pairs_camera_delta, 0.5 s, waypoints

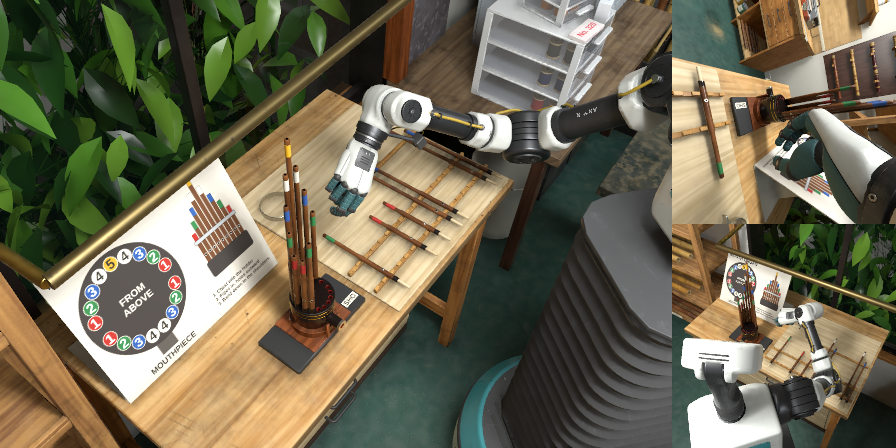R 6 -39 1300, -51 59 63, -4 71 -70, 14, tips 15 32 124, 24 61 125, 6 61 125, -10 40 66, -21 39 59. Base. Camera 1136, 0 -65 -76

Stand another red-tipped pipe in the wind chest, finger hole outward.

position x=+40 y=-5 z=+51 rotation rx=+8.7 ry=+31.0 rz=+1.8 grip=+1 thumb thumb_x=+0 thumb_y=+0 thumb_z=+0 index index_x=+0 index_y=+0 index_z=+0 middle middle_x=+0 middle_y=+0 middle_z=+0 ring ring_x=+0 ring_y=+0 ring_z=+0 little little_x=+0 little_y=+0 little_z=+0 | base forward=+0 left=+0 turn_left=+0.0
